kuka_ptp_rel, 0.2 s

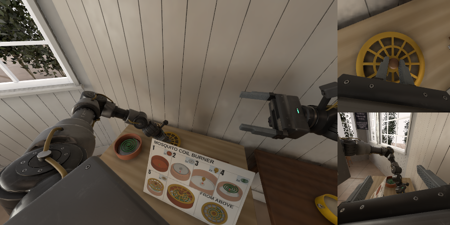R joints 67 27 -38 108 -54 27 -119, 463 9 488, -23 97 -7, 92 24 30, 110. L joints 72 60 -110 107 -22 -25 -87, 530 331 34, 50 -25 -83, -46 -89 -1, 25. Torso joints 787. Camera 121 48 693, 64 43 -64, 56 -83 0

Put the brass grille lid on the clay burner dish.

R: PTP_REL {A1 -0.01, A2 0.00, A3 0.04, A4 0.19, A5 0.02, A6 -0.11, A7 0.12}
L: PTP_REL {A1 1.22, A2 2.45, A3 0.74, A4 4.12, A5 -2.36, A6 -3.46, A7 4.52}
L: GRIP(0.0)
